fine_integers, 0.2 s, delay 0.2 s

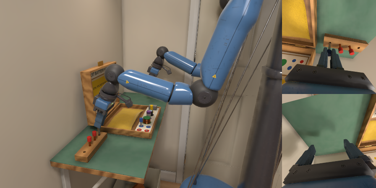R 499 -244 112, 34 3 -94, -9 100 0, 94. L 557 281 79, 34 3 -94, -10 100 0, 14. Base. Camera 174 861 430, 31 -90 -31, -94 -33 1
49895,-24364,11162,-1302,27909,223,9364,55716,28105,7905,-1339,27860,262,1436,0,0,0

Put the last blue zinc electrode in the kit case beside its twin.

49874,-24352,11190,-1302,27907,225,9364,50690,24107,11712,-1336,27875,261,0,0,0,-2
